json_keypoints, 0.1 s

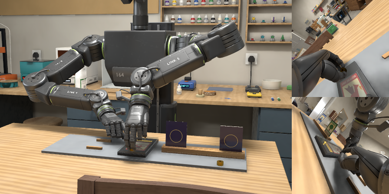R 459 84 5, 32 32 -89, 63 63 45, 0, tips 28 65 79, 24 92 102, 4 34 54, -8 32 50, -19 31 46. L 553 163 38, 0 0 -100, -99 -15 0, 10, tips 13 -28 104, 20 -50 105, 5 -50 105, -8 -33 51, -17 -32 46. Base. Camera 1484 536 354, -93 -33 -17, -34 94 0
{"right": {"points": [421.1, 45.3, 111.7, 452.9, 77.8, 0.1, 465.5, 90.3, 9.2], "thumb": [27.7, 65.5, 79.5], "index": [24.2, 92.4, 101.9], "middle": [4.3, 34.0, 53.8], "ring": [-8.0, 31.9, 49.7], "little": [-18.6, 31.2, 46.0]}, "left": {"points": [553.2, 162.6, 157.5, 538.8, 160.6, 37.5, 568.0, 165.1, 37.6], "thumb": [13.1, -27.8, 104.0], "index": [20.3, -50.3, 104.5], "middle": [4.6, -49.7, 104.9], "ring": [-7.8, -33.3, 50.7], "little": [-17.0, -32.4, 46.0]}, "base": [0.0, 0.0, 0.000]}

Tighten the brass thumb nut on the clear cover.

{"right": {"points": [422.6, 46.7, 107.4, 453.0, 77.2, -5.1, 465.8, 89.9, 3.6], "thumb": [27.3, 66.1, 79.1], "index": [22.5, 77.8, 105.2], "middle": [4.3, 34.0, 53.7], "ring": [-8.2, 31.4, 50.4], "little": [-18.5, 31.2, 45.9]}, "left": {"points": [555.1, 163.2, 156.9, 544.4, 165.2, 37.0, 564.0, 161.0, 36.8], "thumb": [14.0, -39.8, 100.0], "index": [19.2, -44.8, 102.7], "middle": [4.7, -43.1, 101.9], "ring": [-7.9, -33.4, 49.1], "little": [-17.0, -32.4, 44.5]}, "base": [-0.1, 0.0, 0.000]}
